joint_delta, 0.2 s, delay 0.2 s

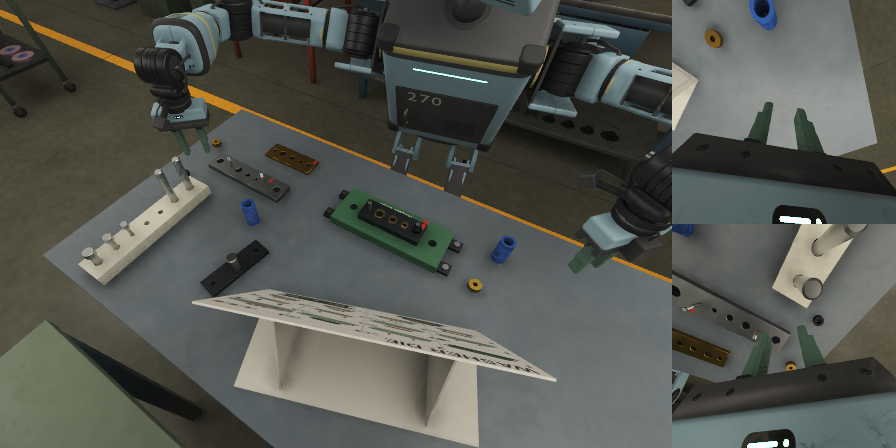R joints 150 74 -117 87 -82 93 -21, 483 -534 106, 0 1 -100, 53 -85 -1, 37. L joints 135 58 -95 100 -80 96 -100, 512 332 131, 0 0 -100, -61 79 -1, 31. Torso joints 376. Base. Camera 961 49 650, -56 -25 -79, -38 92 -2

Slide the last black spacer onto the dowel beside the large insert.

R429489500361496448414500 L500500500499500500500500 B500500500
